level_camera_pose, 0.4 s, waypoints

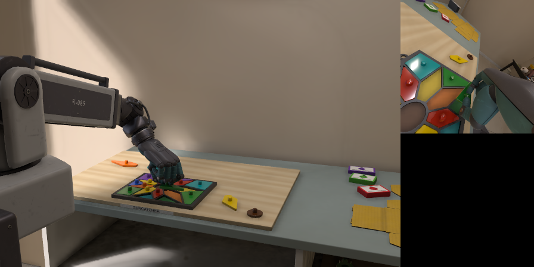R -93 432 1136, 1 100 0, 86 -1 -50, 0, tips 17 36 104, 19 59 104, 7 33 77, -8 29 69, -17 31 61. Base. Camera 489, 0 24 97, 100 0 0
R477608534501600500586499450000t500500500i500500500m500500500r500500500l500500500 B500500500

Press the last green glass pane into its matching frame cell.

R474611533500600500582500442000t500501499i500496498r500500498l500500501
